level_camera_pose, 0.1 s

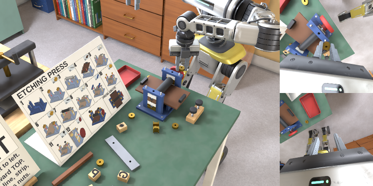R -30 619 1236, 1 100 0, -65 1 76, 48. L 170 765 980, 0 100 0, 100 0 3, 23. Base. Camera 1761, 0 68 73, 100 0 0
R492655559501600500435501576048 L542691495500600500600500503023 B500500500

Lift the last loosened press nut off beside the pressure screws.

L546692494500600500589500454000
